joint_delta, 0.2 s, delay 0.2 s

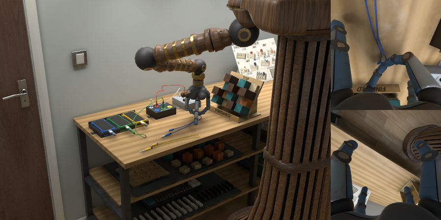R joints 100 83 -89 134 86 -96 -57, 412 -497 283, 0 0 -100, 0 100 0, 195, tips 0 -110 179, 109 0 179, 0 109 179, -109 0 179. L joints 59 74 -119 120 61 -75 -50, 506 234 31, 0 0 -100, 49 87 0, 0, tips 0 8 165, 135 0 167, 0 -8 165, -127 0 171. Torso joints 405. Base. Camera -1331 1165 938, 85 -34 -39, -38 -93 -1

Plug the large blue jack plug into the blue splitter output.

Rt500500500i500500500m500500500r500500500 L488492498487494502499500t500499497i502500498m500502496r495500497 B500500500
